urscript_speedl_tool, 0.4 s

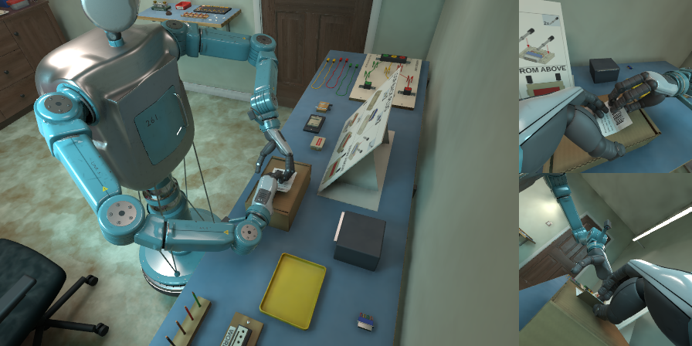R 5 678 624, 34 61 72, 27 -79 55, 18, tips 15 28 124, 21 62 126, 5 61 125. L -9 678 669, -42 72 -55, -89 -22 39, 63, tips 15 -7 125, 21 -86 125, 6 -83 124. Base. Camera 783, -4 71 71, 100 6 0

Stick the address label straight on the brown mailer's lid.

speedl(in_tool([-0.001, -0.001, -0.007, 0.00, 0.00, 0.00]), a=5) # right
rq_move(203) # right
set_thumb([0.004, 0.003, 0.003]) # right
set_index([0.000, 0.000, 0.000]) # right
set_middle([0.000, 0.000, 0.000]) # right
speedl(in_tool([0.000, 0.000, 0.000, 0.00, 0.00, 0.00]), a=5) # left
rq_move(78) # left
set_thumb([0.000, 0.000, 0.000]) # left
set_index([0.000, 0.000, 0.000]) # left
set_middle([-0.006, -0.010, 0.002]) # left
set_base([0.000, 0.000, 0.000])
